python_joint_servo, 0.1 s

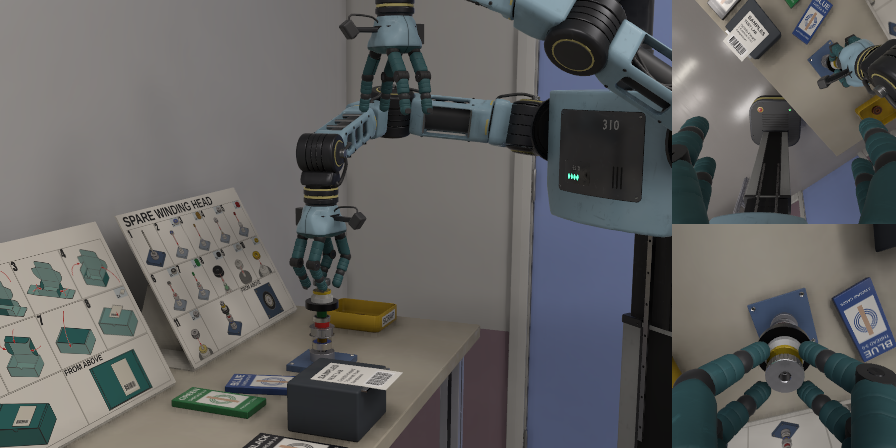R joints 101 42 -109 88 -82 78 -163, 529 -219 155, 0 0 -100, 90 44 0, 21, tips 18 -18 131, 19 19 131, -19 19 131, -19 -19 131. L joints 129 -17 -103 31 -49 110 -40, 470 -72 458, 0 0 -100, 0 -100 0, 112, tips 19 66 131, 19 -66 131, -19 -66 131, -19 66 131. Torso joints 775. Base. Camera 1129 1090 498, -43 -89 -17, -90 43 -1
right.servo_j([1.755, 0.740, -1.908, 1.532, -1.429, 1.363, -2.838])
right.gripper.move(0.021)
right.move_thumb(0.018, -0.018, 0.131)
right.move_index(0.019, 0.019, 0.131)
right.move_middle(-0.019, 0.019, 0.131)
right.move_ring(-0.019, -0.019, 0.131)
left.servo_j([2.258, -0.290, -1.803, 0.541, -0.859, 1.915, -0.692])
left.gripper.move(0.112)
left.move_thumb(0.019, 0.066, 0.131)
left.move_index(0.019, -0.066, 0.131)
left.move_middle(-0.019, -0.066, 0.131)
left.move_ring(-0.019, 0.066, 0.131)
torso.move(0.775)
base.move(0.000, 0.000, 0.000)

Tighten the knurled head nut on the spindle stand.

right.servo_j([1.754, 0.739, -1.907, 1.531, -1.429, 1.364, -2.856])
right.move_thumb(0.018, -0.019, 0.131)
